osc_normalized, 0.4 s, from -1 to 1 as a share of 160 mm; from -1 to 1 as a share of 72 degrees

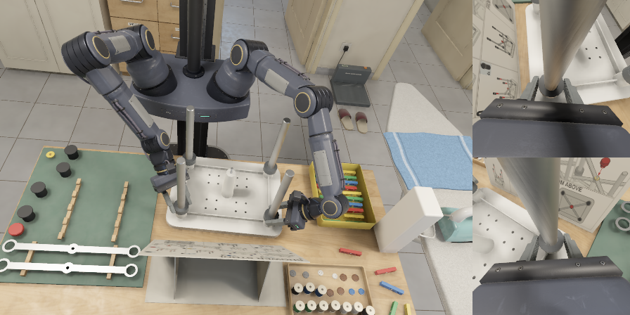R 539 5 74, 58 40 -71, 57 -82 0, 50. L 556 307 75, -18 -69 -70, -97 25 0, 50. Base. Camera 1086 64 1061, -61 10 -79, 0 99 13

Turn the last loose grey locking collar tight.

[-0.003, -0.001, 0.005, 0.002, -0.004, -0.044, 0.19, 0.003, 0.003, 0.000, 0.000, 0.000, -0.041, 0.19, 0.000, 0.000, 0.000]
